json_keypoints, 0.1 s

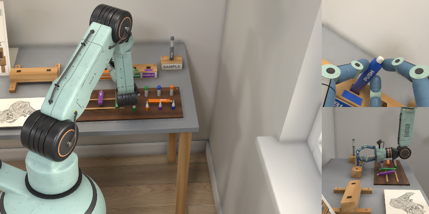R 569 113 896, 83 55 -8, 56 -83 5, 22, tips 0 -19 147, 17 10 146, -15 9 145. Base. Camera -658 -606 2015, 65 29 -70, 41 -91 1
{"arm": {"points": [469.7, 46.8, 906.0, 557.6, 130.4, 895.2, 580.9, 95.8, 897.5], "thumb": [0.0, -19.2, 146.6], "index": [16.9, 10.4, 146.3], "middle": [-15.1, 9.0, 145.5]}, "base": [0.0, 0.0, 0.000]}

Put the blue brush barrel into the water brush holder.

{"arm": {"points": [469.4, 47.8, 896.2, 563.2, 122.2, 883.6, 574.4, 105.7, 884.6], "thumb": [0.0, -2.2, 138.7], "index": [-0.1, -3.6, 136.3], "middle": [-2.1, -1.0, 137.5]}}
